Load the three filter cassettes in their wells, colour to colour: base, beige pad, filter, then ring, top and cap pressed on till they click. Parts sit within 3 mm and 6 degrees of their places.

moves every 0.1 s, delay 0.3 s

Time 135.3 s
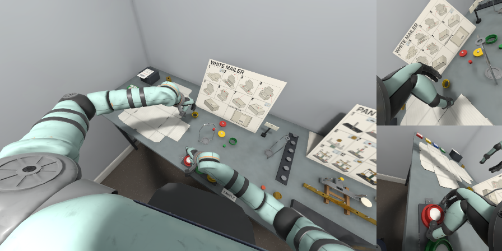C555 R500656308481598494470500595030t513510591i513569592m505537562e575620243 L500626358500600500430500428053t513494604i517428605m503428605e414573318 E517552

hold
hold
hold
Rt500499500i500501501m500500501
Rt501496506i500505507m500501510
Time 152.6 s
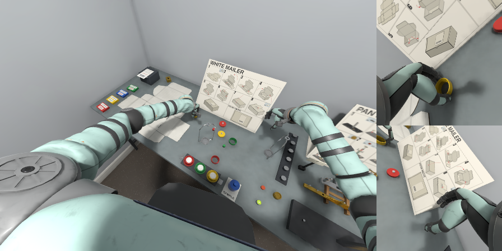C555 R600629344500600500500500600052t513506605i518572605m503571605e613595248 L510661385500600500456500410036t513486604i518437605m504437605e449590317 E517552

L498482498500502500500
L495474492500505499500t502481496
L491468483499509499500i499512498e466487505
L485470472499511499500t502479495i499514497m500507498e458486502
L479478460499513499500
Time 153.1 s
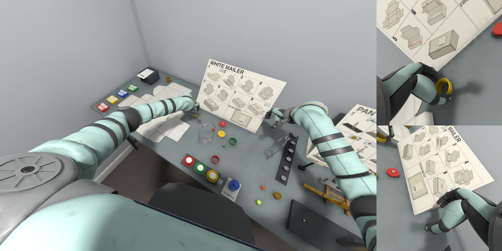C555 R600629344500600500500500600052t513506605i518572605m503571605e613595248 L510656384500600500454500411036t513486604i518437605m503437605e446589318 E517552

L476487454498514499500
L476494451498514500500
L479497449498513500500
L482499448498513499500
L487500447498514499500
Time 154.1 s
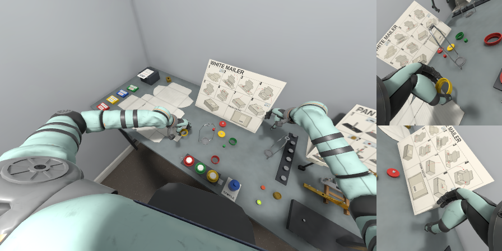C555 R601629344500600500500500600052t513506605i518572605m503571605e613595248 L494644338502600496418500442035t513485604i518437605m503437605e405582308 E517552

L527499453498513499500
L532499457498514499500e526515508
L536499460498514499500e533515510
L538499462499513499500e537516509
L536499465499512499500e538515507
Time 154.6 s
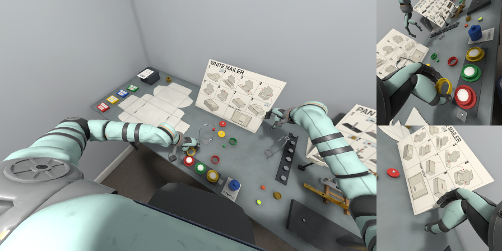C555 R601629344500600500500500600052t513506605i518572605m503571605e613595248 L505644311502600493406499465035t513485604i518437605m503437605e408587306 E517552

L533500469499511499500
L526502475499509499500
L518503482499507500500
L510502489499505500500
L504500495
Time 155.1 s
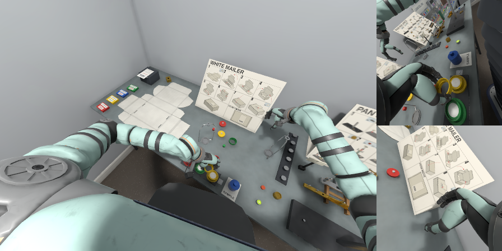C555 R600629344500600500501500600052t513506605i518572605m503571605e613595248 L524645292501600491401500487035t513485604i518437605m503437605e427596310 E517552

L500499499500500499500
hold
hold
hold
hold
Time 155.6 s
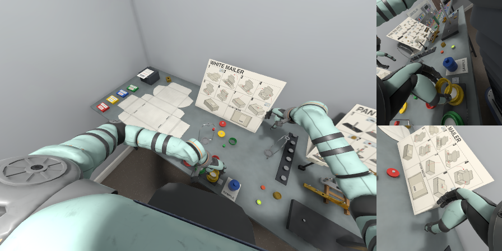C555 R600629344500600500500500600052t513506605i518572605m503571605e613595248 L528646288501599490400500493035t513485604i518437605m503437605e433598310 E517552

hold
L499499500
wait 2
L500499499
L500501499
L500508499
L500515498
L500514498
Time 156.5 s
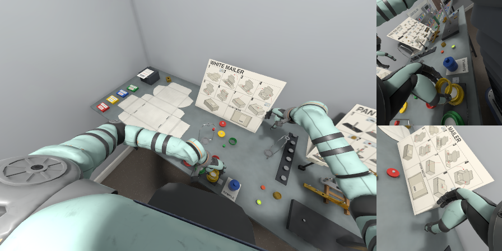C555 R600629344500600500500500600052t513506605i518572605m503571605e613595248 L528646289501599490400500493035t513485604i518437605m503437605e433598310 E517552

L499510499t501480495i498514497m502507499
L499505499
L500502500
L499501501501500500500
L499500502502500500500
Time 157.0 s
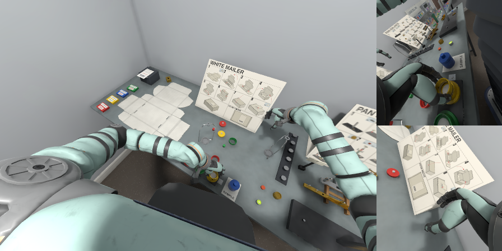C555 R600629344500600500500500600052t513506605i518572605m503571605e613595248 L528653288501599490400500493035t513485604i518437605m503437605e433600308 E517552

L499501500504500500500
L499501498506500500500
L500501497506500500500t501486498i500510499m500504499
L500501497505500501500
Li500510498
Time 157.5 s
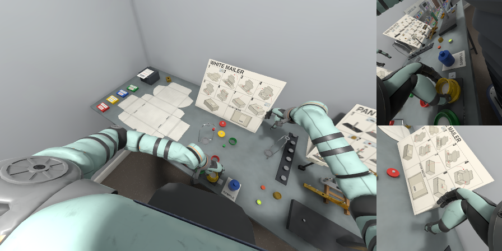C555 R600629344500600500500500600052t513506605i518572605m503571605e613595248 L528655289501600494400501493036t513485604i517437605m504437605e433601307 E517552

Lt501483497i499511498m500505499
Lt501481496i499513497m500506498
Lt502478495i499514497m500507498
Lt503473492i500517495m500508497
L499501499t505457481i500528489m500514495
L499503499t507449471i500535484m501518493
L499504499t508449470i498535484m501518493
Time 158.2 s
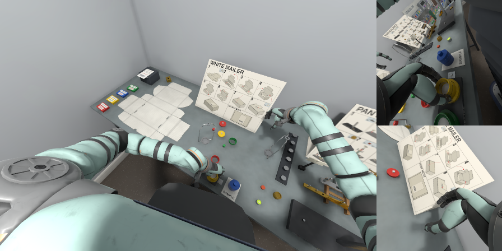C555 R600629344500600500500500600052t513506605i518572605m503571605e613595248 L528655289500600500400500493036t512486604i517437605m504438605e434603305 E517552

L499506500t509448468i497537482m501521492
L499508500
L499510500i497537483
L499512500
L499513500
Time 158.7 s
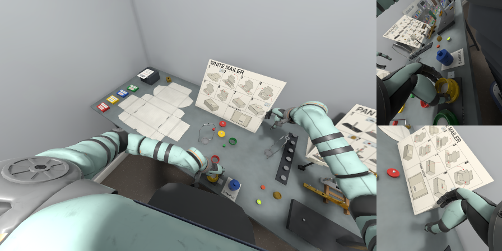C555 R601629344500600500501500600052t513506605i518572605m503571605e613595249 L529655289501600500400501493033t511484604i520438605m503438605e434603306 E517552

hold
L499512500
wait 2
L499503500t504468490i498519494m500510497
L498496500t500499500i500501500m500501500
L499496500t500501500i500499500m500499500
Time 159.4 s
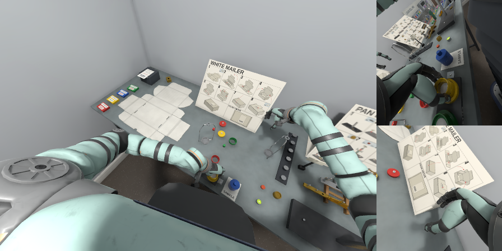C555 R601629344500600500501500600052t513506605i518572605m503571605e613595249 L529656289501600500400501493033t511485604i520440605m503439604e435604306 E517552

Lt500501500i500499500
Lt500501500i500499500m500498500
Lt500501499i500498500m500498500
L499498499t501508499i499491500m500491500
Lt501505500i498491500m501491501
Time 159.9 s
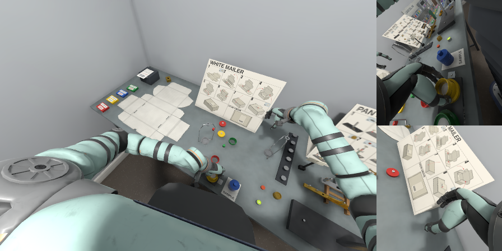C555 R600629344500600500500500600052t513506605i518572605m503571605e613595248 L528655288500600500400500493038t511488604i520437605m503437604e434603305 E517552

Lt501502501i498494500m501494501
L499497500t501501501i499496500m500496501
L500489500500499500500i499499500m500499500
L502481503500497500500m500501500
L511480515500493500500m500501500
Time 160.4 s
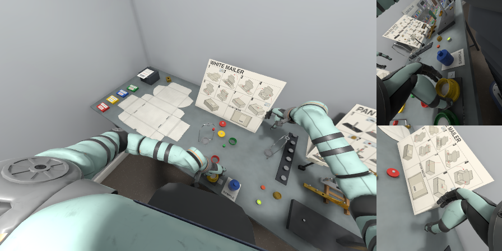C555 R600629344500600500500500600052t513506605i518572605m503571605e613595248 L528655288500600500400500493053t512494604i519429605m504428605e434603305 E517552

L521483528500489500500
L527489537500487500500t500499500
L529494541501486499500
L530496542501485499500
L531497543501484500500
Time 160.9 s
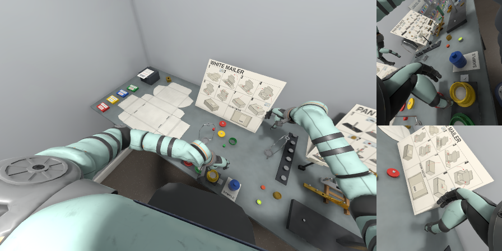C555 R601629344500600500501500600052t513506605i518572605m503571605e613595249 L534647296500600499402500482054t513494605i518427605m504428605e439601308 E517552

L531499543501484500500
L530502542501485499500e536492501
L527504538501486499500
L522506533501488499500
L515509523501491500500
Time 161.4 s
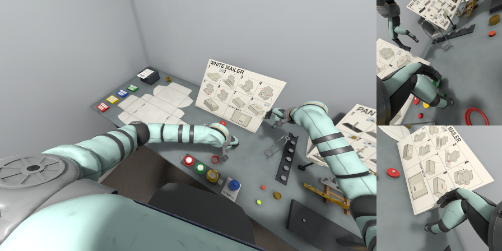C555 R600629344500600500501500600052t513506605i518572605m503571605e613595248 L550646319500600499410499455053t513494605i518427605m503428605e455599310 E517552

L509510513501493500500
L503506505
L500501501501499499500
hold
hold
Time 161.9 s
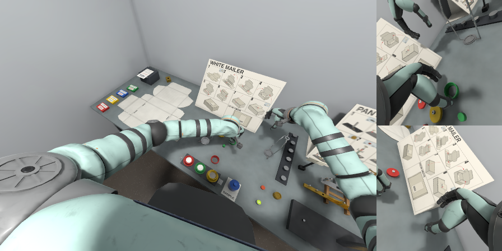C555 R600629344500600500501500600052t513506605i518572605m503571605e613595248 L561651334499600499421499438053t513494605i518427605m503428605e470596308 E517552

L499509500
L499518500
L499517499
L499513499
L498509499
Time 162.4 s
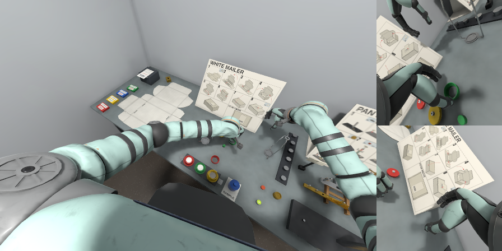C555 R600629344500600500500500600052t513506605i518572605m503571605e613595248 L562653335500600500422500438053t513494605i518427605m503428605e471596307 E517552

L498505499
hold
hold
Lt500498500i500503500m500503500
Lt500496500i500505500m500505500
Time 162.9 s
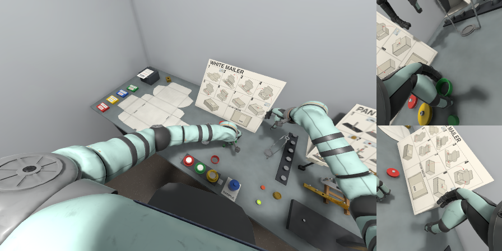C555 R600629344500600500500500600052t513506605i518572605m503571605e613595248 L562661335500600500422500438053t513494605i518427605m503428605e473598305 E517552

Lt500496500i500505500m500505500
Lt500496500i500505500m500505500
Lt500496500i500505500m500505500
Lt500496500i500505500m500505500
Lt500496500i500505500m500505500
Lt500501500i501500500m500505500
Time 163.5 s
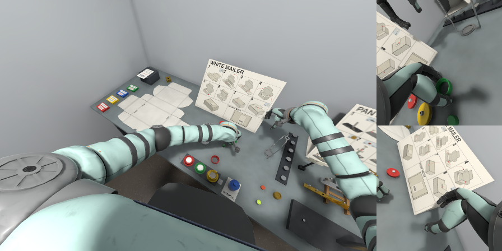C555 R600629344500600500500500600052t513506605i518572605m503571605e613595248 L562661335500600500422500438044t513490605i518433605m504433605e473598305 E517552

Lt500492499i500504499m500502499
Lt501483497i500509498m500504498
Lt501479496i499511498m500504498
Lt501481496m500506498
Lt501481496i499512498m500508498
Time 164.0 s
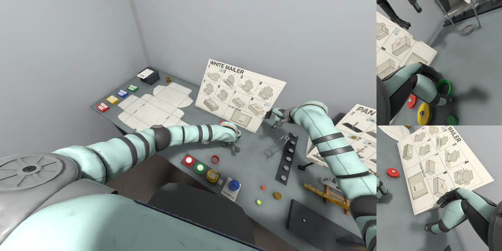C555 R600629344500600500500500600052t513506605i518572605m503571605e613595248 L562661335500600500422500438038t513488605i518437605m503438605e473598305 E517552

hold
Li499513497
L499497499
L499490499500501500500
L497482498
